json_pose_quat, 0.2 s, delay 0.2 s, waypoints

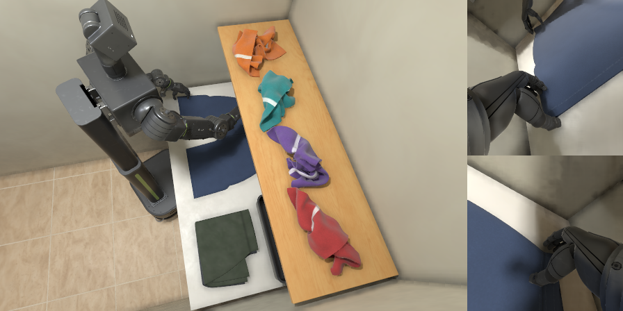R 645 -119 26, 0 0 -100, 83 56 0, 61, tips 13 2 104, 18 76 106, 3 76 105, -10 77 102, -24 78 91. L 334 152 24, 0 0 -100, -90 43 0, 61, tips 13 -3 104, 18 -76 106, 3 -76 105, -10 -77 102, -24 -78 90. Base. Camera -37 -696 1256, 29 28 -92, 79 -62 6
{"right": {"position": [0.645, -0.119, 0.026], "rotation": [0.002, -0.466, -0.885, 0.000], "gripper": 0.061, "thumb": [0.013, 0.002, 0.104], "index": [0.018, 0.076, 0.106], "middle": [0.003, 0.076, 0.105], "ring": [-0.010, 0.077, 0.102], "little": [-0.024, 0.078, 0.091]}, "left": {"position": [0.334, 0.152, 0.024], "rotation": [0.000, 0.533, -0.846, -0.001], "gripper": 0.061, "thumb": [0.013, -0.003, 0.104], "index": [0.018, -0.076, 0.106], "middle": [0.003, -0.076, 0.105], "ring": [-0.010, -0.077, 0.102], "little": [-0.024, -0.078, 0.090]}, "base": [0.000, 0.000, 0.000]}

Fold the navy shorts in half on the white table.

{"right": {"position": [0.645, -0.119, 0.010], "rotation": [-0.001, -0.471, -0.882, -0.001], "index": [0.018, 0.076, 0.105], "ring": [-0.010, 0.078, 0.102], "little": [-0.024, 0.079, 0.090]}, "left": {"position": [0.333, 0.152, 0.010], "index": [0.018, -0.076, 0.105], "ring": [-0.011, -0.078, 0.102], "little": [-0.024, -0.079, 0.090]}, "base": [0.001, 0.000, 0.001]}
